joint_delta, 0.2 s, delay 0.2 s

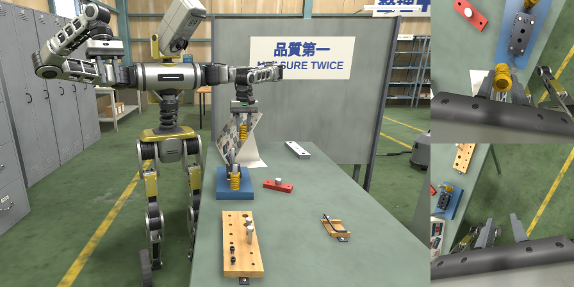R joints 109 58 -69 107 -78 107 35, 416 -253 439, 28 9 -96, 30 -95 0, 32. L joints 98 64 -98 122 -87 88 38, 366 248 221, 0 0 -100, -34 -94 0, 31. Torso joints 468. Base. Camera 1384 -239 509, -90 32 -30, 34 94 0

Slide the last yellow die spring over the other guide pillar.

R500501500501500500500500 L470473489547467472574490 B500500500
